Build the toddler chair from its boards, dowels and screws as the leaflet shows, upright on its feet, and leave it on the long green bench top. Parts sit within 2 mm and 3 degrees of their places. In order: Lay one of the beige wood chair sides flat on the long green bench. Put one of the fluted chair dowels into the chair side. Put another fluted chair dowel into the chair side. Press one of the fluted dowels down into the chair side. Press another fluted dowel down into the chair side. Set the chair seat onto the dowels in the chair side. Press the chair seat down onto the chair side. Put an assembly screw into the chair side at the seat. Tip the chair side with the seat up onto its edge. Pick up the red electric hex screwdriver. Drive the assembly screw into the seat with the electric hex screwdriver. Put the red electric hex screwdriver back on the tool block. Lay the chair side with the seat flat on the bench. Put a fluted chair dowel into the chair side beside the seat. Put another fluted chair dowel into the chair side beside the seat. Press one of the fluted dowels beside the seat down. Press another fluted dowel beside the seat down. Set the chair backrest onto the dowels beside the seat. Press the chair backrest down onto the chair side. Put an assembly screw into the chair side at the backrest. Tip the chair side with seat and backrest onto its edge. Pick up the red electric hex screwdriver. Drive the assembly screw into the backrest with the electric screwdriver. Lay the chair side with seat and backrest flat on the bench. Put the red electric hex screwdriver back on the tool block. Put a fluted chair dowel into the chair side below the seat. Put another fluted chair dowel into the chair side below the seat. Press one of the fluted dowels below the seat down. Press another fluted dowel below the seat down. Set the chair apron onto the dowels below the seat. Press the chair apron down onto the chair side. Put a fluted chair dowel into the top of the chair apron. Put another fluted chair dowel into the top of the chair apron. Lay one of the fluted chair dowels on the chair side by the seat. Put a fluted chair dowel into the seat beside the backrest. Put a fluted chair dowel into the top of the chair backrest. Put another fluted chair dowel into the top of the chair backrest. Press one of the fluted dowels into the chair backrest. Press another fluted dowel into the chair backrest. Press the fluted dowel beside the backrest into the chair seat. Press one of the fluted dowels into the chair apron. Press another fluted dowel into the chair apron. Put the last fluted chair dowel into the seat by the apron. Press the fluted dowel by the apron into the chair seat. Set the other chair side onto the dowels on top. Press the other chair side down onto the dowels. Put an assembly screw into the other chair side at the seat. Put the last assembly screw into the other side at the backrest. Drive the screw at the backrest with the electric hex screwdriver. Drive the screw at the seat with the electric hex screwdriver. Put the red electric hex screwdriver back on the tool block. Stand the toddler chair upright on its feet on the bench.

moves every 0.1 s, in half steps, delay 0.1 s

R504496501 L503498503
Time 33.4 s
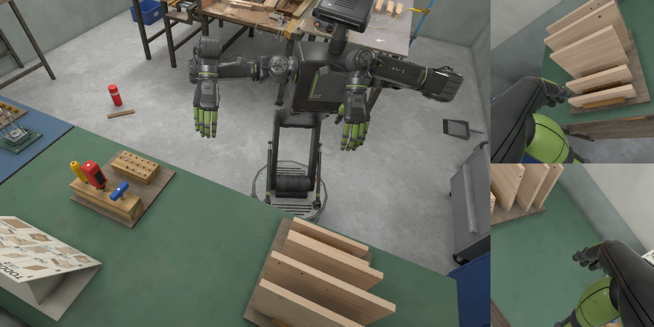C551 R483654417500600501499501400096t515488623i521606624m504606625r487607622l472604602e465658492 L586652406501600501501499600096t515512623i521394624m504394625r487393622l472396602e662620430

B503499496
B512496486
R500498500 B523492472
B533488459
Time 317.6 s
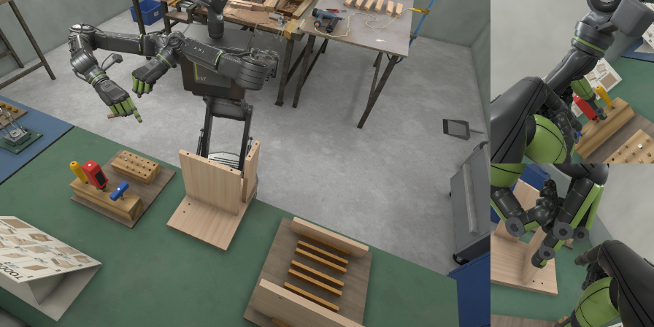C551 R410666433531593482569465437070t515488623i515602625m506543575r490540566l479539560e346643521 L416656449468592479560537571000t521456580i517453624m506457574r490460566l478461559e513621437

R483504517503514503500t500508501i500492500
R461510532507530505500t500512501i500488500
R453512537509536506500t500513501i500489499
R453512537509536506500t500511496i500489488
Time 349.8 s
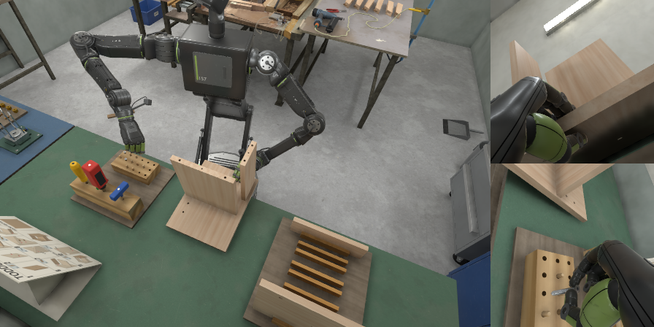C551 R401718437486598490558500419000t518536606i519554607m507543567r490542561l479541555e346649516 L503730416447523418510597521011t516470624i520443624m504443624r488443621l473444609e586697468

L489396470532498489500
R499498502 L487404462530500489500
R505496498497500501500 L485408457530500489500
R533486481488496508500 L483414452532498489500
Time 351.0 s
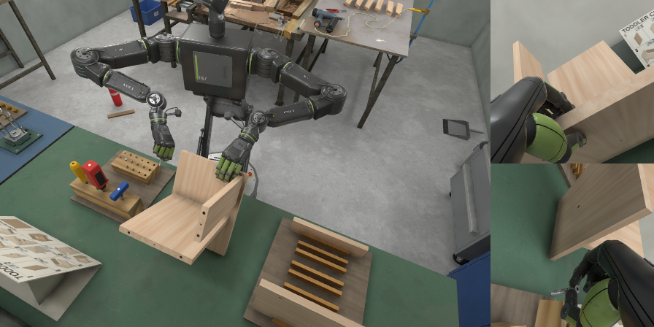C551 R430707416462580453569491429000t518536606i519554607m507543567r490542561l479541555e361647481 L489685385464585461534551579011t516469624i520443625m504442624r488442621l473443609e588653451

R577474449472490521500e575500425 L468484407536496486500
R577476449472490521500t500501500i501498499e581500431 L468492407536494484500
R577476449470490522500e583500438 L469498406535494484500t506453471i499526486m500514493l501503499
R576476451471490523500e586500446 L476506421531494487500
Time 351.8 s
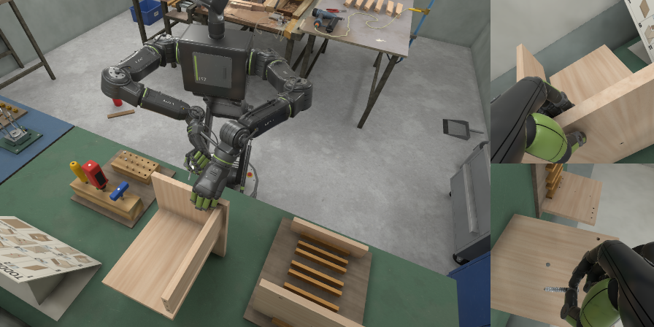C551 R463695392451538422582489444000t518536607i519553607m507543568r490542560l479541555e396647454 L476676354480598500540508591011t517468623i521442625m502442625r488441621l474442609e551635432

R576474451471488523500t500504498r500500499e579500480
R578476451471488523500i501496498m500501498r500500498l500500499 L510522502m503516492l500503499
R578472451471490523500l500500499e567532488
R577474449472490521500e557556493 Le499508497
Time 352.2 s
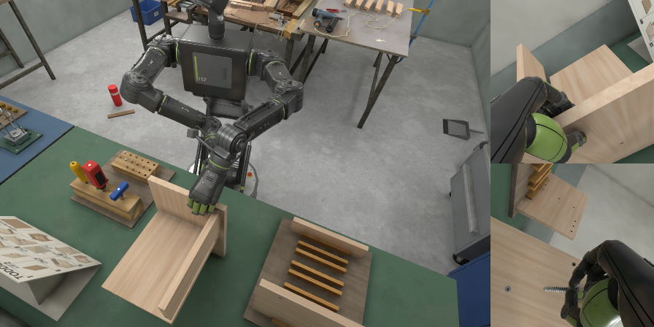C551 R480688381453512413587493452000t517537607i519553608m507545566r490542559l478541553e414648449 L475676352482598503540505591011t517468623i521442625m505441625r488441621l474441609e544636430

R573476447470490520500m500500499r500501499l500501499e550566499
R568476448472488521500e556570501
R563474445474490522500e551562507
R535482445481492514500e537552509
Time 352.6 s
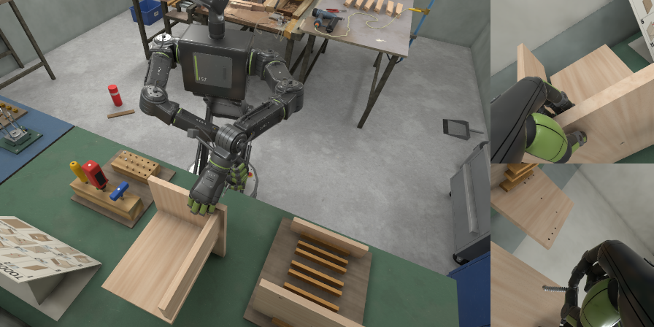C551 R496682368459487410591498459000t517537607i520553608m507545565r490542558l478542552e427660449 L475676352482598503540505591011t517468623i521442625m507441625r488441621l474441609e544636430

R505494450491496507500e519536507
R489496468497498503500e503514503 Lt504454472i498527485
R492500488e497508503
Rt501503499e497502501
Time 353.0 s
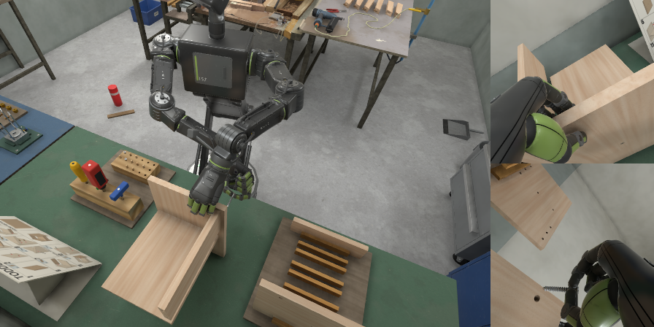C551 R499681360462479410592500461000t517537607i520553608m507545565r490543558l478542552e433668450 L475676352482598503540505591011t517468623i521442625m507441625r488441621l474441609e544636430

Rt501502499i500498499m500500501r500500501l501499501
Rm500499502r500499501
Rr500499502l501499502
Rm500500502
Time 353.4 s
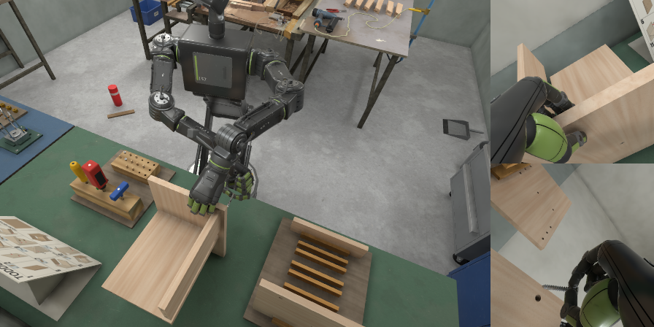C551 R498681359462479410592500461000t518536607i519553608m507544566r490542559l479541553e432668450 L475676352482598503540505591011t517468623i521442625m507441625r488441621l474441609e544636430

R497496503
R495496502
hold
hold
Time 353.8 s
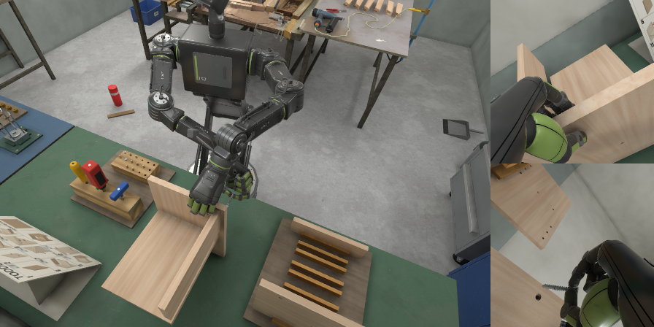C551 R498681359462479410592500461000t518536607i519553608m507544568r490542560l479540554e432668450 L475676352482598503540505591011t517468623i521442625m507441625r488441621l474441609e544636430

hold
R491500494492500503500
R483500484486502507500e502522505
R480502481484502507500e507524505
R481502484484502507500e506524507
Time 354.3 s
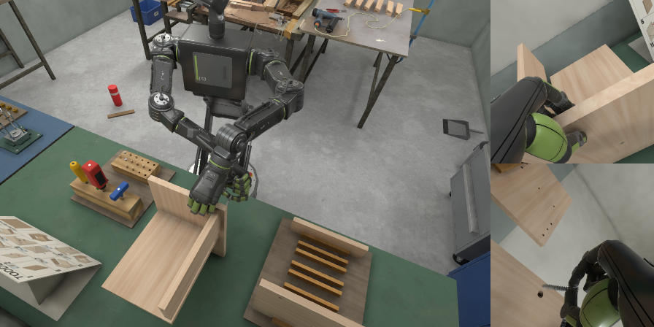C551 R496680358462474411592501461000t518536607i519553608m507544568r490542560l479540554e432670450 L475676352482598503540505591011t517468623i521442625m507441625r488441621l474441609e544636430

R490500492490500504500
hold
Lt504454473m498517491r500508497l499503500
hold
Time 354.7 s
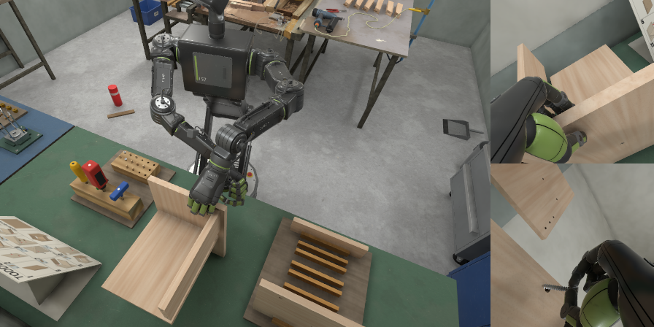C551 R494681355462466414592500460000t518536607i519553608m507544568r490542560l479540554e433673451 L475676352482598503540505591011t517468623i521442625m507441625r488441621l474441609e544636430

hold
hold
R501496503490504504500
R502496501484506509500e524526510
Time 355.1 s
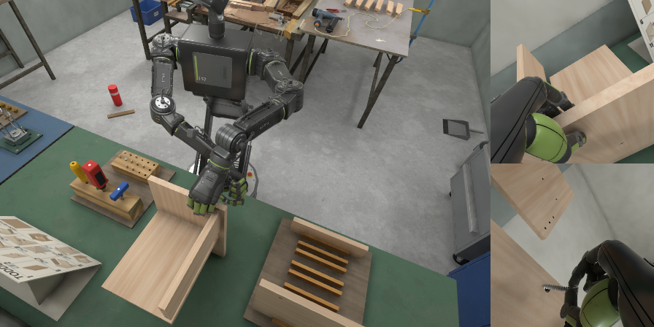C551 R494681355463466414592500460000t518536607i519553608m507544568r490542560l479540554e433673451 L475676352482598503540505591011t516468623i521442625m500442625r487441621l473441609e544636430

R503500503487504506500
hold
hold
Lt504454473m505517490r502508497l500504499
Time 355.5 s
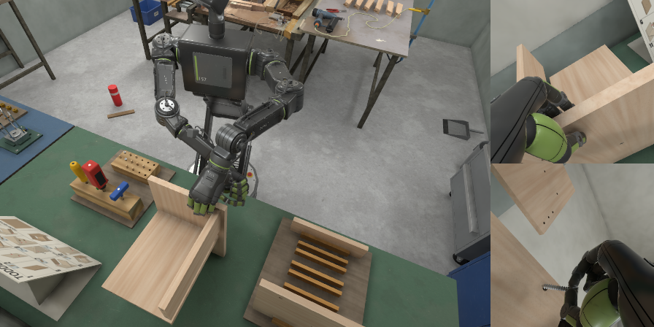C551 R494681355462458418590500457000t518536607i519553608m507544568r490542560l479540554e436676452 L475676352481598503541505591011t516468623i521442625m500442625r487441621l473441609e544636430

R497496501
R499498497492502503500
R499500493486502507500e529520509
R497500490489502506500
R492500488
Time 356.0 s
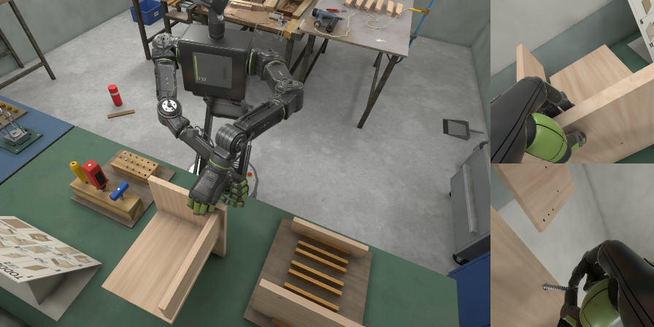C551 R494680354462452421590500457000t518536607i519553608m507544568r490542560l479540554e438678453 L475676352482598503541505591011t516468623i521442625m500442624r488441621l473442609e544636430

R492496488e513506505
R490496487e513508505 Li499528485m505518489l499504499
R489498485e515504506
R489498485e517502505
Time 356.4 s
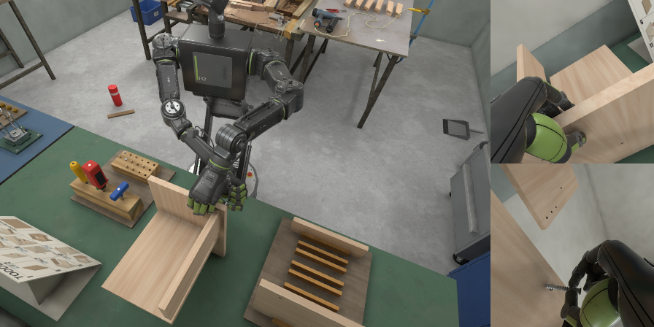C551 R493680351462450422590500456000t517537606i519554608m507544568r490542560l479540554e441680455 L475676352481598503541505591011t516468623i521442625m500442624r488441621l473442609e544636430

R492500493
Lt503454473i500527485m505519489
hold
R499496504
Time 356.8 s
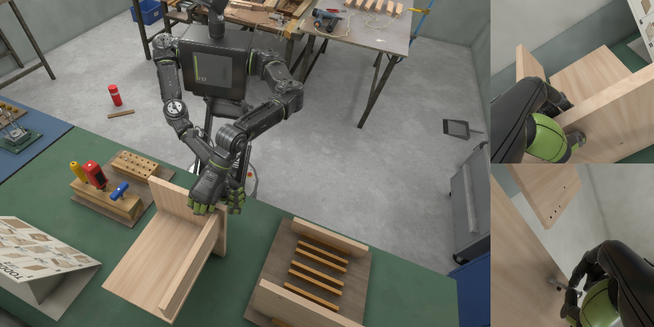C551 R492680349462450422590500456000t518536606i519554608m507544568r490542560l479540554e443680455 L475676352482598503541505591011t516468623i520442625m502442624r488441621l472442609e544636430

Lm500516492l499504499
hold
hold
R500496504
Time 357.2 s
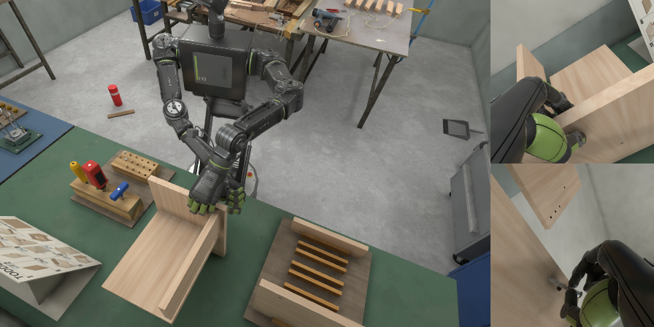C551 R491680349462450422590500456000t518536606i519554608m507544568r490542560l479540554e443680455 L475676352482598503540505591011t516468623i520442625m507441624r488441621l473442609e544636430

hold
hold
hold
R502498512
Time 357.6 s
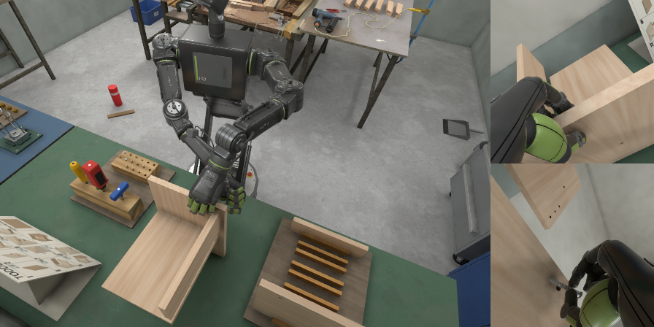C551 R492680349462450422590500456000t518536606i519554608m507544568r490542560l479540554e443680455 L475676352482598503540505591011t516468623i520442625m507441624r488441621l473442609e544636430

R505498519
R506498522
R506496522 Lt503455474m498515492r500508496l500504499
R509496521
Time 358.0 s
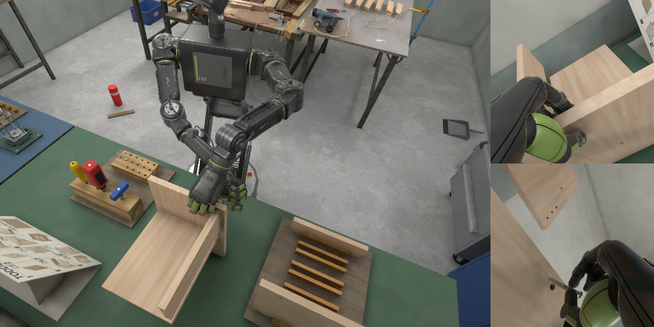C551 R493680352462451422590501456000t518536606i519554608m507544568r490542560l479540554e440681455 L475676352482598503540505591011t516468623i520442625m507441624r488441621l473442609e544636430

R507498520
hold
hold
hold
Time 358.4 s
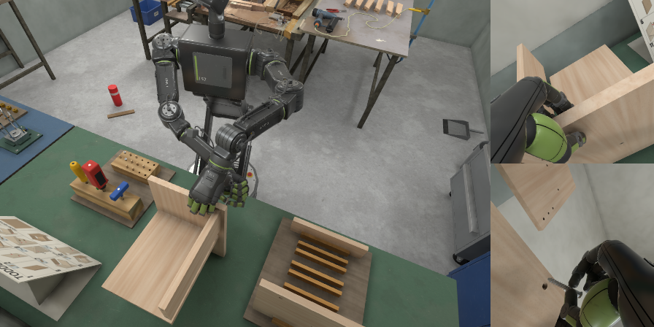C551 R494681355462451422590501456000t518536606i519554608m507544568r490542560l479540554e438682455 L475676352482598503540505591011t516468623i520442625m507441624r487441621l473441609e544636430

R500496504
Lm498516491l501505499
hold
R497496501
R499486493
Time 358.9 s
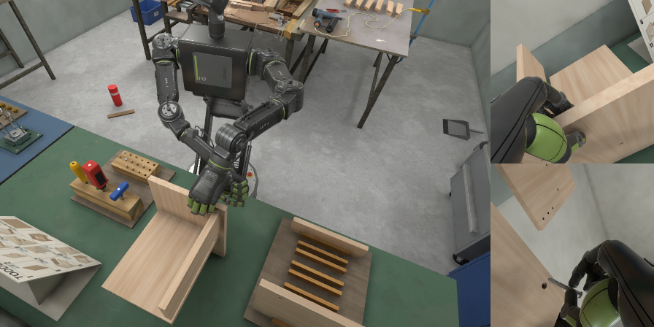C551 R494680355462451422590501456000t518536606i519554608m507544568r490542560l479540554e438682455 L475676352481598503540505591011t516468623i520442625m504441624r487441621l473442610e544636430

R497472486 Lt504455474m502517491
R496466483
R493470484
R495480491
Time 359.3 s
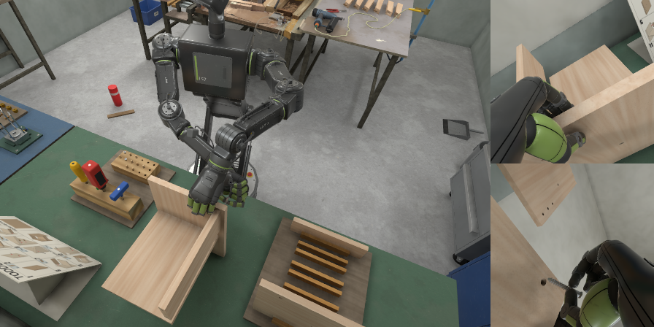C551 R494676352462451422590501456000t518536606i519554608m507544568r490542560l479540554e439680454 L475676352481598503541505591011t516468623i520442625m503442624r487441621l473442610e544636430

hold
hold
hold
R500496500
R500494496
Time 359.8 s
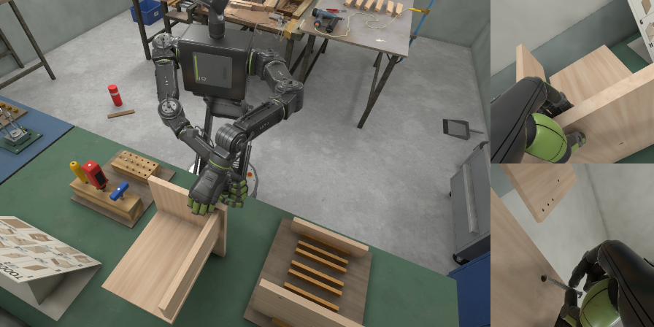C551 R493674351462451422590500456000t518536606i519554608m507544568r490542560l479540554e439678454 L475676352481598503541505591011t516468623i520442625m503442624r487441621l473442610e544636430

R498496495
R497502497
R496504499
R498504499
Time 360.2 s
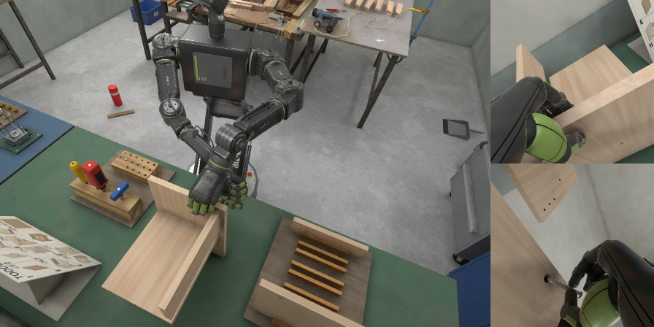C551 R493674349462450422590501456000t518536606i519554608m507544568r490542560l479540554e441678454 L475676352481598503541505591011t516468623i520442625m503442624r487441621l473442610e544636430

R498502499
hold
hold
R500502506500498500500
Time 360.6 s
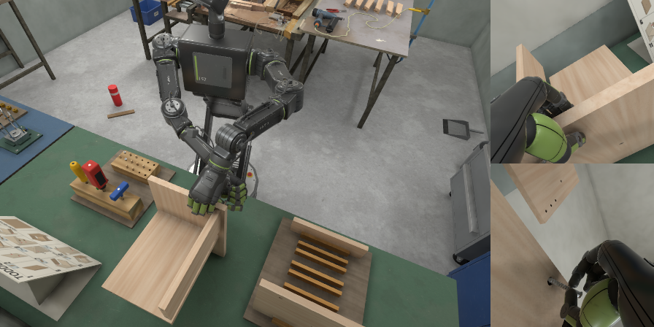C551 R493675348462450422590500456000t518536606i519554608m507544568r490542560l479540554e442678454 L475676352481598503541505591011t516468623i520442625m503442624r487441621l473442610e544636430

R500506511
R500508511500498500500
R501508509500498500500
R499510508500496500500
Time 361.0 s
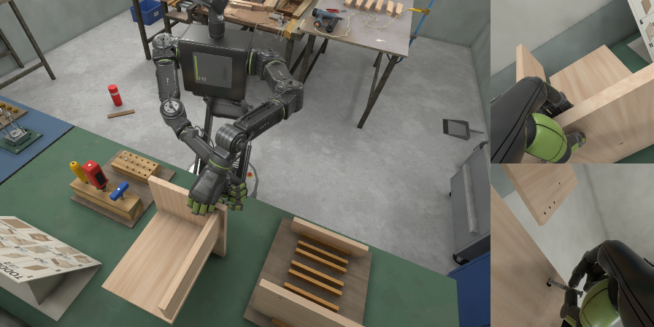C551 R493676350463450421590500457000t518536606i519554608m507544568r490542560l479540554e441679454 L475676352481598503541505591011t516468623i520442625m503442624r487441621l473442610e544636430

R499510508
R500510506500498500500
R499508504500496500500
R499510504
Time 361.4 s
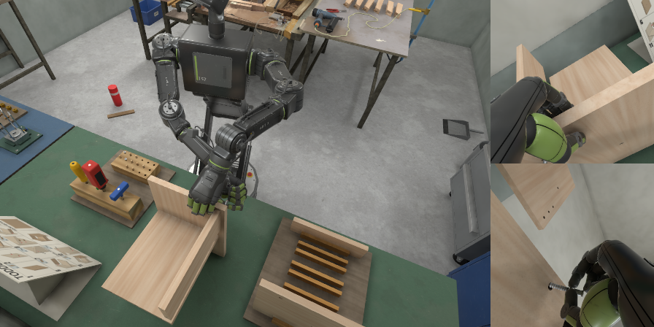C551 R493679351465451420591501459000t518537606i519554608m507544568r490542560l479540554e440680454 L475676352481598503541505591011t516468623i520442625m503442624r487441621l473442610e544636430

R497510503500498500500
hold
hold
Lt504456475i500528485m502518490
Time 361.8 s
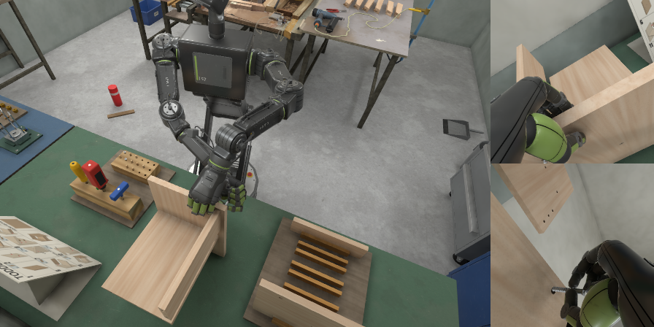C551 R493681351466451420592501461000t518537606i519554608m507544568r490542560l479540554e439681455 L475676352481598503541505591011t516468623i520442625m503441624r487441621l473442610e544636430

hold
R497498501
R497500501
R497504501
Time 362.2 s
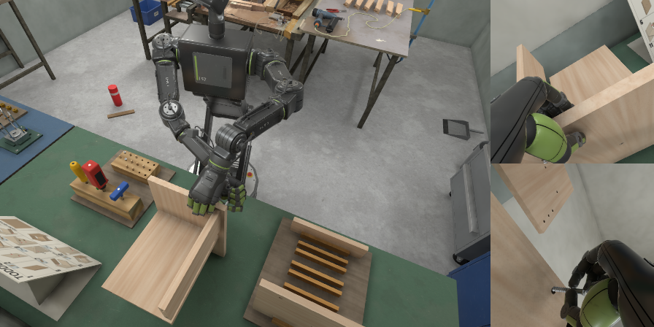C551 R493681351466451420592500461000t518536606i519554608m507544568r490542560l479540554e439681455 L475676352481598503541505591011t516468623i520442625m502442624r487441621l473442610e544636430

R499502504
hold
R500494506
R499492504
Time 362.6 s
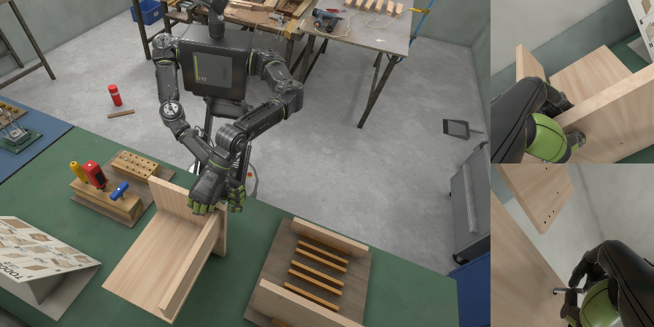C551 R493682351466451420592501461000t518536606i519554608m507544568r490542560l479540554e440681455 L475676352481598503541505591011t516468623i520442625m502442624r487441621l473442610e544636430

R498494499
R497496497
R495496496 Lt503456475m503519489r501507497l500505499
R493496495
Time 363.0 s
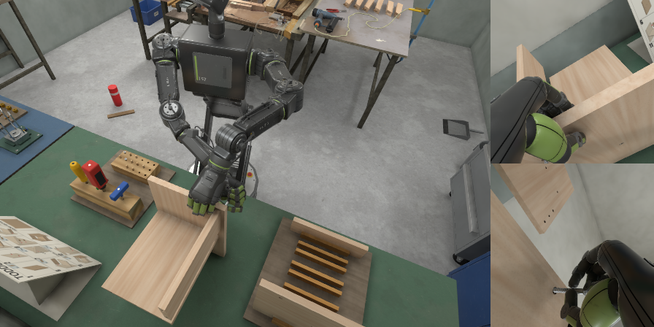C551 R493681350466451420592501461000t518536606i519554608m507544568r490542560l479540554e440681455 L475676352481598503541505591011t516468623i520442625m502442624r487441621l473442610e544636430

Lm502518490
Lm498515492l499504499
Lm500517491
Lm503519489l500503499
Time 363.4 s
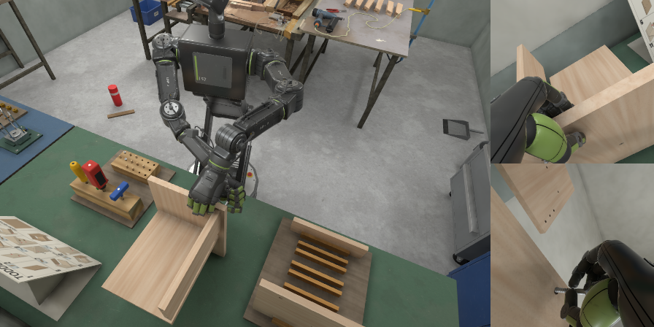C551 R493681350467451420592501461000t518536606i519554608m507544567r490542560l479540554e440681455 L475676352482598503540505591011t516468623i520442625m502441624r487441621l472442610e544636430

Lt503456476m502518490
Lm500517491l500504499
Lm498516492l500505499
R497498503495498502500
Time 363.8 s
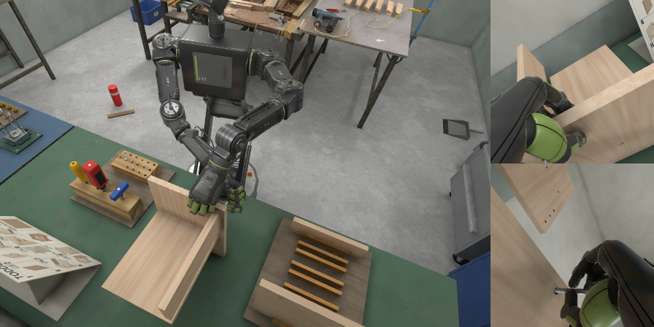C551 R493681350467451420592501461000t518536606i519554608m507544567r490542560l479540554e440681455 L475676352481598503540505591011t516468623i520442625m507441624r487441621l473441610e544636430

R497498503490498504500
R497498503489498506500 Lm501517491
R499498504490498504500
hold
